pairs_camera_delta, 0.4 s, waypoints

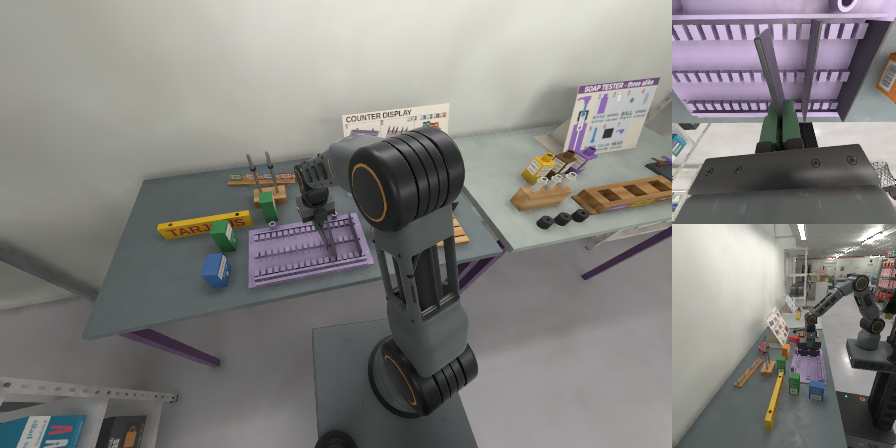R -56 -4 725, 0 61 79, 92 -30 23, 3. Base. Camera 709, 0 -61 -79

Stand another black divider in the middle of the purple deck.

position x=-55 y=+40 z=+33 rotation rx=-0.1 ry=+5.9 rz=+8.0 grip=-3
